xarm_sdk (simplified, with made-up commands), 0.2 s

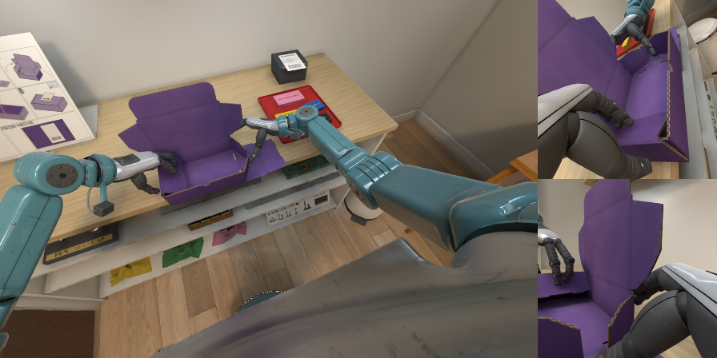R 586 -106 35, -17 78 -61, 75 50 43, 90, tips 22 -5 125, 21 100 126, 4 100 125. L 530 121 57, 6 -8 -100, -55 83 -10, 53, tips 16 -21 126, 21 -85 128, 5 -94 126. Base. Camera 154 -26 528, 49 -21 -84, -39 -92 0
right.set_servo_cartesian([585.9, -106.1, 34.6, 144.6, -41.9, 148.8])
right.set_gripper_position(799)
right.move_thumb(21.9, -5.5, 124.7)
right.move_index(21.4, 99.8, 125.7)
right.move_middle(3.9, 99.8, 125.3)
left.set_servo_cartesian([529.9, 120.7, 56.5, -174.4, 0.1, -146.3])
left.set_gripper_position(473)
left.move_thumb(15.7, -20.9, 125.8)
left.move_index(21.1, -85.2, 128.3)
left.move_middle(4.5, -93.6, 125.5)
base.move(0.0, 0.0, 0.0)

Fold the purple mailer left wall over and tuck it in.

right.set_servo_cartesian([581.1, -105.4, 19.5, 143.4, -39.8, 150.7])
right.set_gripper_position(850)
right.move_thumb(-8.5, -15.4, 116.7)
right.move_index(23.1, 95.7, 126.4)
right.move_middle(3.9, 99.9, 125.3)
left.set_servo_cartesian([538.0, 121.4, 53.0, -174.4, 0.0, -153.0])
left.set_gripper_position(562)
left.move_thumb(15.2, -8.2, 124.8)
left.move_index(21.1, -88.3, 126.3)
left.move_middle(4.5, -88.1, 125.5)
